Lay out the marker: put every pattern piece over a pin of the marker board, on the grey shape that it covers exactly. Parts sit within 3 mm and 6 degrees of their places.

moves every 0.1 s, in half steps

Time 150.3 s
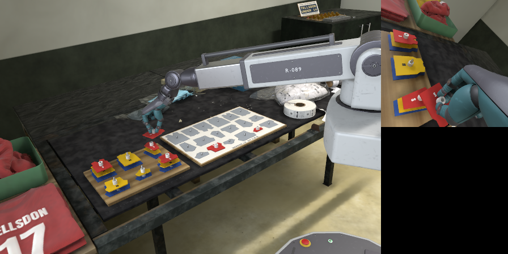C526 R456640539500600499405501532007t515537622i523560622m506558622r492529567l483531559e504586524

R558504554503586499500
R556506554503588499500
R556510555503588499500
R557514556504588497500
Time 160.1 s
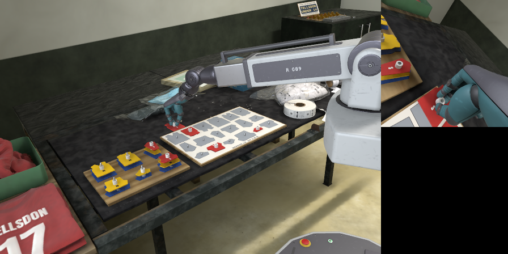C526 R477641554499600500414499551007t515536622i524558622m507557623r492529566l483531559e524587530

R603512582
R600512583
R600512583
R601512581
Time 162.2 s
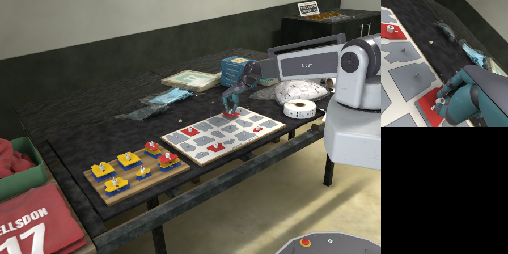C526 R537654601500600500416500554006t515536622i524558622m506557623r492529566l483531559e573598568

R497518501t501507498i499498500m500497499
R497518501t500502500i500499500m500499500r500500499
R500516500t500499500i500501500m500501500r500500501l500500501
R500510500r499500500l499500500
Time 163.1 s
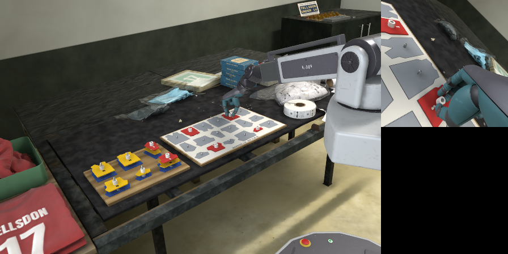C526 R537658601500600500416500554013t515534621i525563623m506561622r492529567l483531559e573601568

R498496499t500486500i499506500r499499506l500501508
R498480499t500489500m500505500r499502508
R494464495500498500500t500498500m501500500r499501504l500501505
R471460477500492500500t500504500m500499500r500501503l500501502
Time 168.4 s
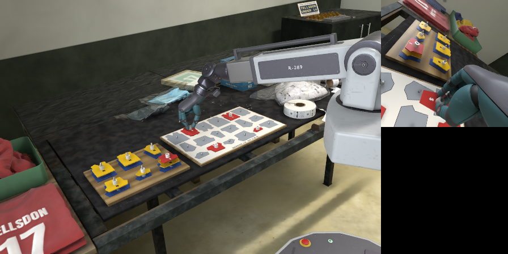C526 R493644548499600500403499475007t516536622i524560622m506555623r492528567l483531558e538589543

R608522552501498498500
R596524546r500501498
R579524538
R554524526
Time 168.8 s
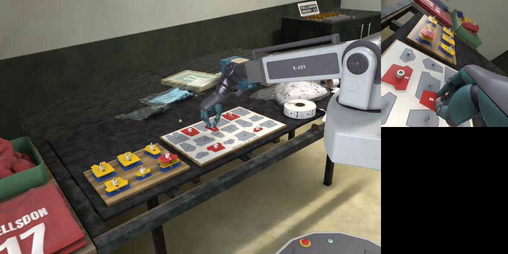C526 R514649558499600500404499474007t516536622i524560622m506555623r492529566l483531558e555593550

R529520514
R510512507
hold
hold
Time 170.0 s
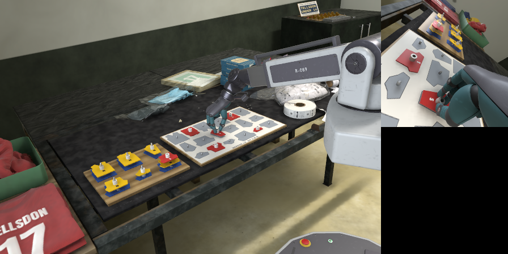C526 R518657560500600500406500467007t515536622i524560622m506555623r492529566l483531558e557599554

R499516502t500499500i500501500m500501500r500500499l500500499
Rr499500500l499500500
Rt500499500i500501500m500501500r499500500l500500501
Rt500498500i500501500m500502500r500500501l500500501
Rt500495500i500503500m500504500r501500500l501500500
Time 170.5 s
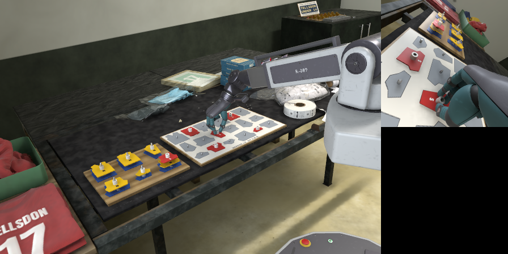C526 R518658560500600501406500467009t515535621i524562622m506556622r492529566l482531558e557600554

Rt500490501i500508501m500510501r500500503l500500502
R498502499t500489502i500510501m500516501l500500507
R498498499t500488502m500516501r499500503l500500505
R497484501t500495500i500503500m500513500r499502507l500501508
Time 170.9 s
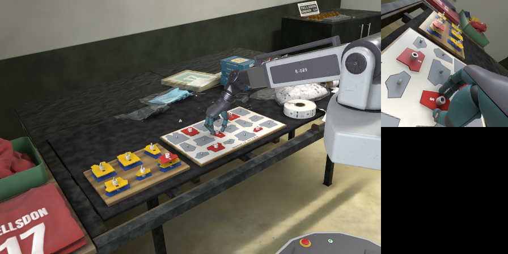C526 R518658560500600501405500467030t515525622i524571623m506569623r492529570l482531563e557600554

R496468498t500501500r499502506
R482460482i500499500m500497500r500502506l500501505
R462460460498502499500i500498500m500494500l500501504
R440466436498504499500i500497500l500501502
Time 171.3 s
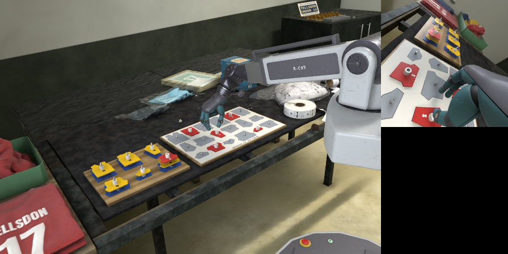C526 R512649554501600500405501468030t515526622i524570623m506570623r492532578l482532569e554594550

R425474420500504500500t500501500i500498500l500500502
R416478411499504502500
R413480408499504502500
R413482408499504502500
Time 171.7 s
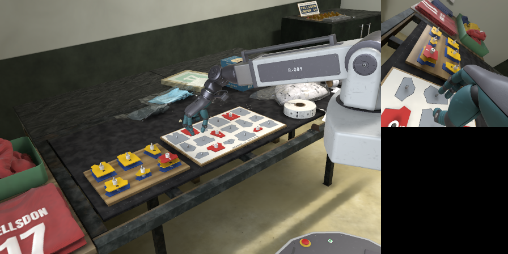C526 R495644535501600500404501471028t515526622i524569623m506569622r492532578l482532571e541589534

R413482408499506502500
R413484408499506502500
R415490409499504502500
R423496419499504502500
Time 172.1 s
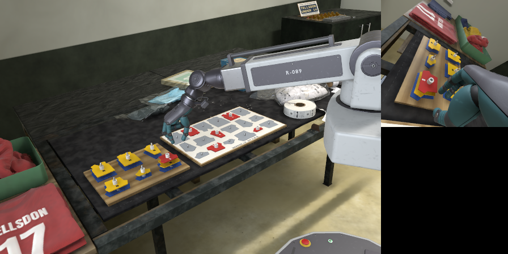C526 R477641514501600500403501475028t515526622i524569623m506569622r492532578l482532571e526586517

R435500431
R454502452499502502500
R472504471
R487504490
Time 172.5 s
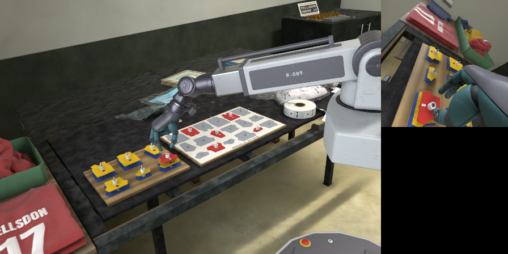C526 R468642505500600501403500476028t515526622i524569623m506569622r492532578l482532571e517587507

R496502498
hold
hold
R503508504t500504500i500497500m500498501
R505518503t500505499i500495500m500496500
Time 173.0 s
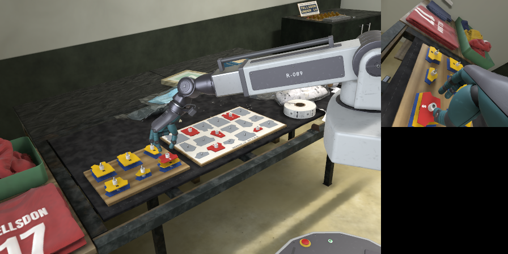C526 R468642505500600500403500476028t515526622i524568623m506569622r492532578l482532571e517588507

R505526503t500505500m500496500
R505532503t500505500i500495500m500495500
R503526504i500495499m500496500
R501518503t500505500m500495500
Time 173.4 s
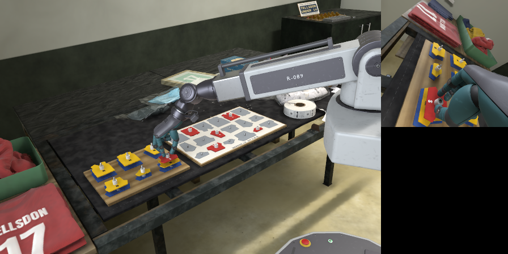C526 R469648505500600500403500476016t515533622i524562623m506564623r492532578l482532571e518592507

R499510502t500504500i500497500m500495500
Rt500504500i500499500m500495500
Rt500500499i500502500m500495500
R499502502t500501500m500499500
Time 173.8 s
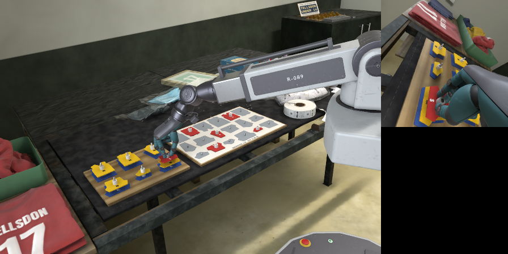C526 R469650505500600500403500476009t515536622i524560622m506558623r492532578l482532571e518593507

Rt500506498i499499500m500498499r500499499l501500499
Rt500508498r500499496l502500497
Ri499497499m500497498l502499496
Rt500505498r500499496l501499496
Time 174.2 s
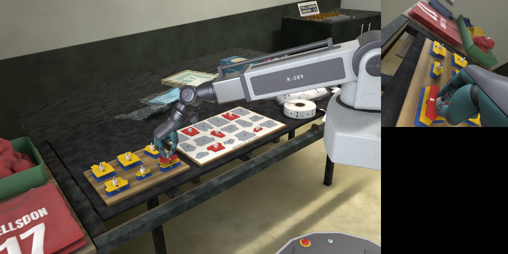C526 R469650505500600500403500476007t516537622i523561622m506558623r492531576l482532568e518594507

R499498502t500505498r500499496l501499496
R499490502t500506498r500499496
R500478500r500499496l501500497
R500468500r500499496
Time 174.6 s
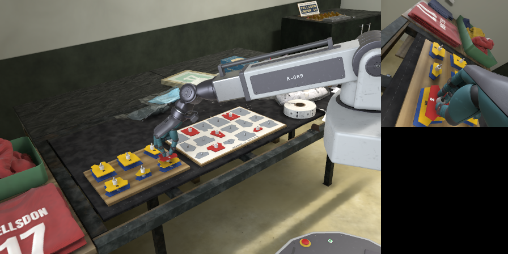C526 R469647505500600500403500476007t516537622i523560622m506558622r492530571l483530563e518592507

R504464506l501501498
R526468525m500496499r500500497
R552478549
R578490573r499500497l501500500
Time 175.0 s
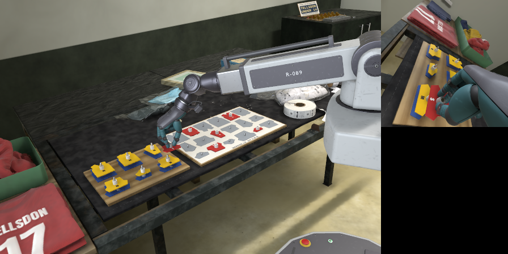C526 R473641509500600500403500476007t516537622i523560622m506558623r492529569l483531561e523586511

R594500587t500507497i500497499l501500499
R601506595t500507498m500496498r500500497
R603508596r500500497
R605510596501498498500
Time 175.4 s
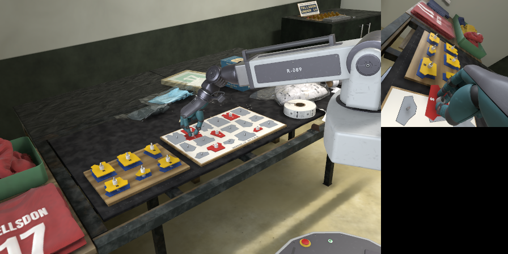C526 R496641530499600500403499476007t516537622i524560622m506558623r492529567l483531559e542586526

R603512596
R603512596
R605512596
R605512596
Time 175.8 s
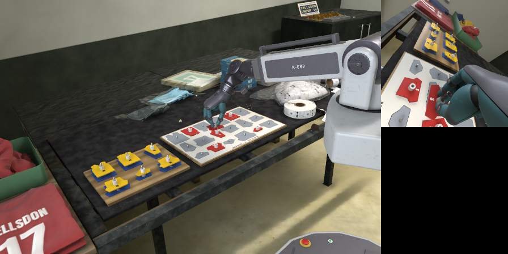C526 R519643550499600500403499475007t516537622i524560622m506558623r492529567l483531559e560588542

R603514596499498497500
R603514596
R603512596
R603512596
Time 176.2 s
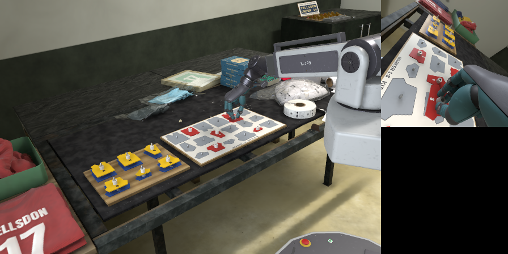C526 R541646570499600499403499474007t516537622i524560622m506558623r492529567l483531559e578590560

R601514595502498496500
R591516588
R577516575
R553518552501500498500
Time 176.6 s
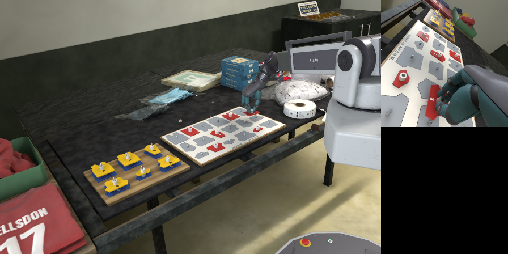C526 R561649588499600500404499473007t516537622i524560622m506558623r492529566l483531559e593593576

R530520530
R512512512
R503504504
hold
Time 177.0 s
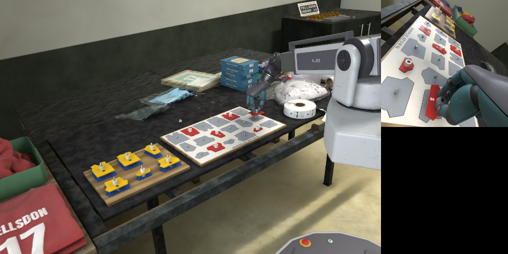C526 R565651592500600500404500473007t516537622i524560622m506558623r492529566l483531559e596595580

R497500501
hold
hold
R497500501
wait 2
R498506499503500499500
R499512497505500498500
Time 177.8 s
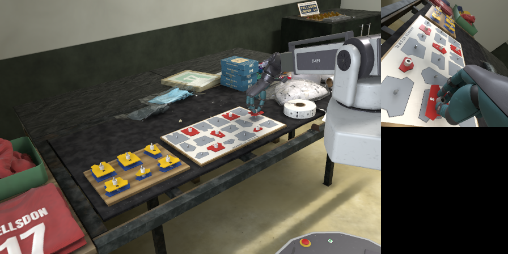C526 R565652592500600501404500473007t516537622i524560622m506558623r492529566l483531559e596595580

R499516497504500500500
R499518497
R498518499
R497518501t500505498i500498500
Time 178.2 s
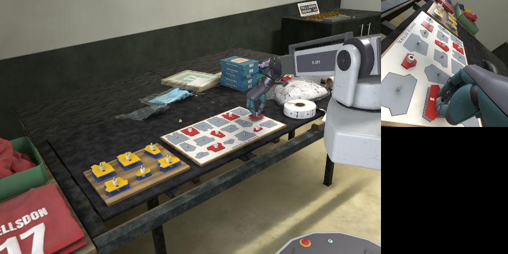C526 R565655592500600503404501473007t516537622i524560622m506558623r492529566l483531559e596598578

R497518501t500502499i500499500m500499499r500500499l501500500
R498514499t500499500i500501500m500501500r500500499l500500499
R498508499r499500500l500500501
Rt500499500i500501500m500501500r499500500l500500501
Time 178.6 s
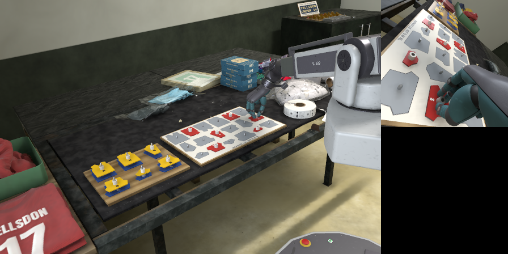C526 R565658592500600503404501473009t515537622i524561622m506559623r492529567l483531559e596600578

Rt500498500i500501500m500501500r500500501
Rt500496500i500503500m500503500r501500500l501500500
Rt500489501i500508501m500509500r500500503l500500502
R497502501t500487501i500509501m500512500r500500505
R499496502t500486501m500511500r499500505l500501509
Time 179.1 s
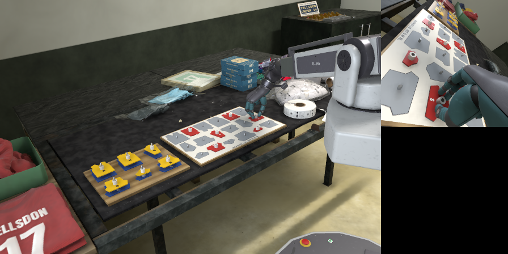C526 R565658592500600503404501473018t515533621i524567623m506564622r492529569l483531560e596600578

R500480500t500489501m500504500r499502507l500501509
R494464495t500498500m500499500r499502506
R471460477t500503500i500499500m500497500r500501502
R445466458498500499500t500505500i500498500r500501501l500501502
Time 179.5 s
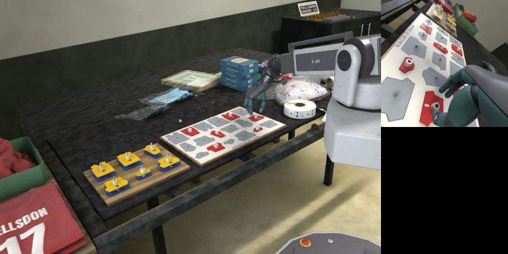C526 R563652590500600503404501473033t515523622i524571623m506570623r491531577l482532569e594595576

R421476438i500498500l500501502
R404484423497500501500i500498500
R398488416495502502500
R396490415
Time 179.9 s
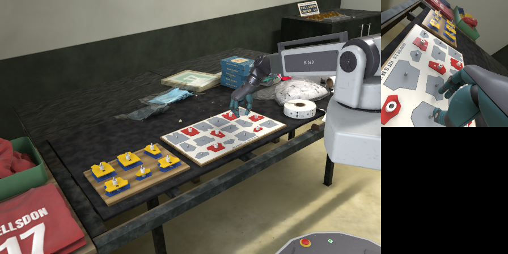C526 R544647574501600501403501474028t515526622i524569623m506569623r491532578l482532570e579591563

R395490414
R395490412
R395492412
R395492414
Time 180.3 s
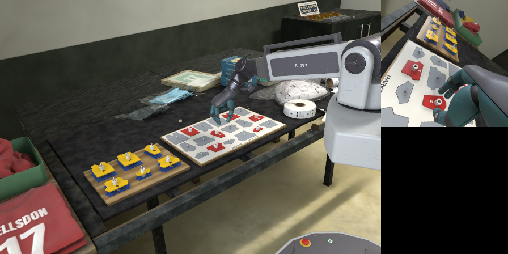C526 R522645555501600500403501474028t515526622i524568623m506569623r491532578l482532570e562589547

R395492414
R395492414
R395490414
R396490417
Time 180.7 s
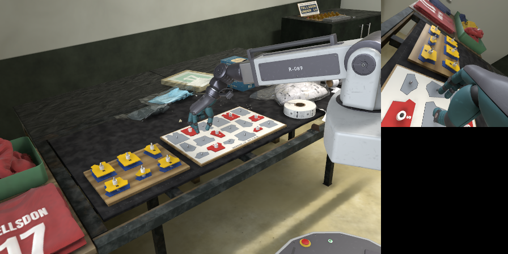C526 R499643536501600500403501474028t515526622i524568623m506569623r491532578l482532570e543588532

R396492417
R395494414499502502500
R395496414
R394496416
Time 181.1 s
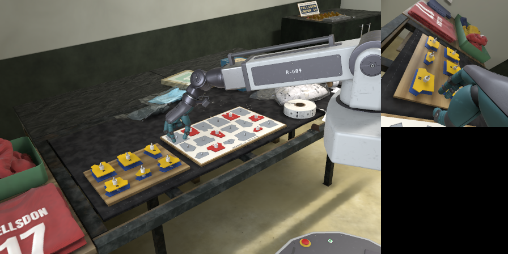C526 R477642517501600501403501475028t515526622i524568623m506569623r491532578l482532570e524587517

R394498416
R395500414
R395500414
R394500416
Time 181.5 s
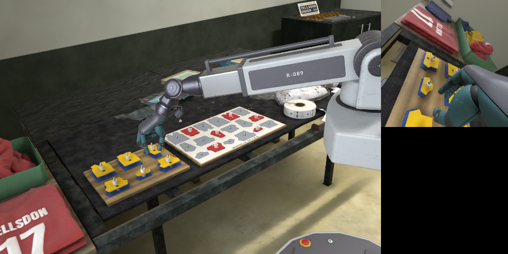C526 R454641499501600500403501475028t515526622i524568623m506569623r491532578l482532570e504587502

R394502416
R396502417
R406504427
R421510438
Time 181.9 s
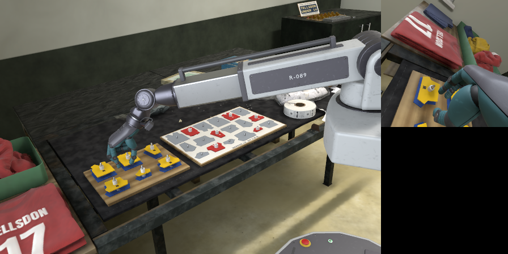C526 R433642481501600500403501475028t515526622i524568623m506569623r491532578l482532570e483588488

R446516459
R470518479
R489510495
R497504501
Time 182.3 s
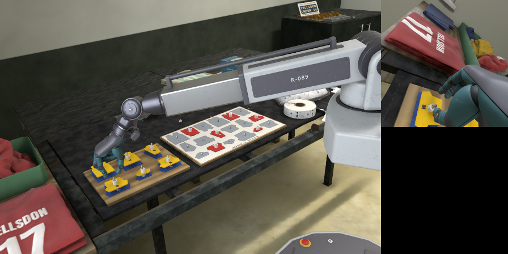C526 R425645474500600500403500475028t515526622i524568623m506569623r491532578l482532570e476590483

hold
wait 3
R501498503
R503498504
hold
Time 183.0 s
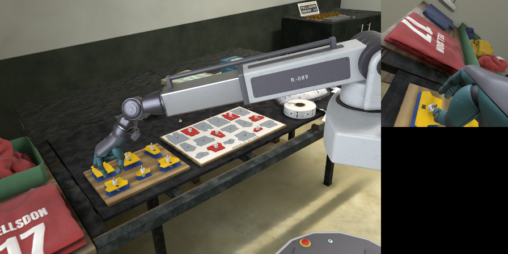C526 R425645474500600500403500475028t515526622i524568623m506569623r491532578l482532570e476590483

hold
hold
R503510504500502500500t500504500i500495500m500497501
R505520504t500505500i500494500m500496501
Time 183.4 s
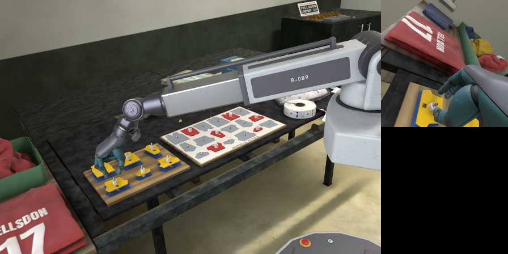C526 R426646475500600500403500476024t515528622i524566623m506567623r491532578l482532570e476591483

R505530504t500505500i500493499m500495500
R503534504t500505500i500494499m500494500
R501530503t499505500m500494500
R501520503t499505500m500494500
